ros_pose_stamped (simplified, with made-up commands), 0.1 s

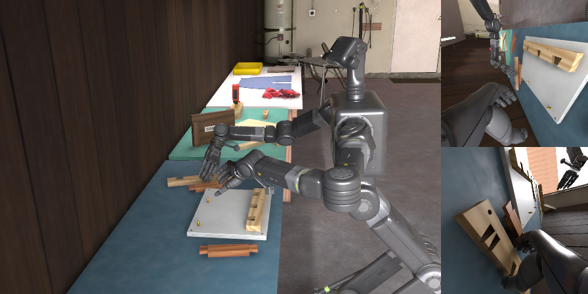R 622 -235 24, 53 18 -83, -31 95 0, 66, tips 15 7 124, 21 87 126, 4 87 125, -12 88 122, -27 89 109. L 462 246 193, 74 -8 -67, 11 99 0, 62, tips 15 -8 124, 21 -85 125, 4 -86 126, -12 -85 122, -28 -87 109. Base. Camera 210 1622 842, 17 -93 -34, -99 -16 -4
right_pose: {position: {x: 0.6223, y: -0.2346, z: 0.0242}, orientation: {x: -0.149, y: 0.945, z: 0.048, w: 0.287}}
right_gripper: {position: 0.0655}
right_thumb: {thumb_x: 0.0150, thumb_y: 0.0065, thumb_z: 0.1245}
right_index: {index_x: 0.0210, index_y: 0.0870, index_z: 0.1257}
right_middle: {middle_x: 0.0041, middle_y: 0.0870, middle_z: 0.1254}
right_ring: {ring_x: -0.0124, ring_y: 0.0879, ring_z: 0.1217}
right_little: {little_x: -0.0274, little_y: 0.0887, little_z: 0.1089}
left_pose: {position: {x: 0.4622, y: 0.2463, z: 0.1927}, orientation: {x: 0.051, y: 0.912, z: -0.024, w: 0.406}}
left_gripper: {position: 0.0623}
left_thumb: {thumb_x: 0.0151, thumb_y: -0.0082, thumb_z: 0.1241}
left_index: {index_x: 0.0207, index_y: -0.0855, index_z: 0.1255}
left_middle: {middle_x: 0.0035, middle_y: -0.0855, middle_z: 0.1255}
left_ring: {ring_x: -0.0125, ring_y: -0.0853, ring_z: 0.1217}
left_little: {little_x: -0.0277, little_y: -0.0873, little_z: 0.1092}
base: {forward: 0.0000, left: 0.0000, turn_left: 0.000}

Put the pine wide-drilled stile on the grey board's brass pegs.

right_pose: {position: {x: 0.6231, y: -0.2341, z: 0.0192}, orientation: {x: -0.149, y: 0.945, z: 0.047, w: 0.289}}
right_gripper: {position: 0.0457}
right_thumb: {thumb_x: 0.0150, thumb_y: 0.0185, thumb_z: 0.1245}
right_index: {index_x: 0.0210, index_y: 0.0760, index_z: 0.1257}
right_middle: {middle_x: 0.0041, middle_y: 0.0750, middle_z: 0.1254}
right_ring: {ring_x: -0.0124, ring_y: 0.0759, ring_z: 0.1217}
right_little: {little_x: -0.0274, little_y: 0.0757, little_z: 0.1089}
left_pose: {position: {x: 0.4617, y: 0.2461, z: 0.1930}, orientation: {x: 0.051, y: 0.912, z: -0.024, w: 0.406}}
left_gripper: {position: 0.0621}
left_thumb: {thumb_x: 0.0151, thumb_y: -0.0083, thumb_z: 0.1242}
left_index: {index_x: 0.0207, index_y: -0.0860, index_z: 0.1255}
left_middle: {middle_x: 0.0035, middle_y: -0.0861, middle_z: 0.1255}
left_ring: {ring_x: -0.0125, ring_y: -0.0855, ring_z: 0.1217}
left_little: {little_x: -0.0276, little_y: -0.0873, little_z: 0.1093}
base: {forward: 0.0000, left: -0.0002, turn_left: 0.000}
